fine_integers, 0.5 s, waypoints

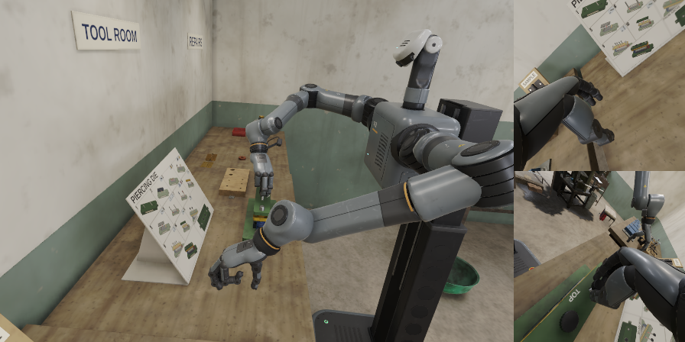R 490 3 159, 1 1 -100, -30 95 1, 19, tips 17 27 123, 25 62 125, 6 63 124, -13 42 56. L 520 420 113, 0 0 -100, -100 -4 0, 65, tips 17 -6 123, 27 -87 125, 6 -87 125, -13 -40 66. Base. Camera 451 976 633, 7 -92 -38, -99 -10 6
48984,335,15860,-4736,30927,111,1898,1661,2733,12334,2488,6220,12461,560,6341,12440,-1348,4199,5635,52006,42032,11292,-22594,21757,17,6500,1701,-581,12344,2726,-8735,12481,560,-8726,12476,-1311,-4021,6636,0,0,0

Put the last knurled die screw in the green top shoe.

48961,261,14518,-4740,30926,102,413,1791,4250,11929,2391,5445,12232,560,5610,12145,-1336,4204,5626,52002,42021,11307,-22594,21757,15,6498,1694,-594,12346,2743,-8715,12482,560,-8805,12412,-1328,-4019,6647,2,0,1
